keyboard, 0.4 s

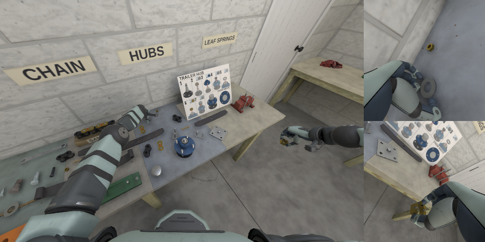R 472 478 299, 0 100 -1, -17 1 99, 12, tips 12 23 104, 12 57 105, 5 38 53, -8 36 47. L -238 647 594, 1 100 -1, 15 -1 -99, 29, tips 13 -11 91, 13 -68 92, 5 -37 62, -8 -34 56. Base. Camera 647, 0 75 66, 100 0 0

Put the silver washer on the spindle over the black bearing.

R> x12 L> d2 f2 w1 j1 x6 thumb 1 -6 0 index 0 5 0
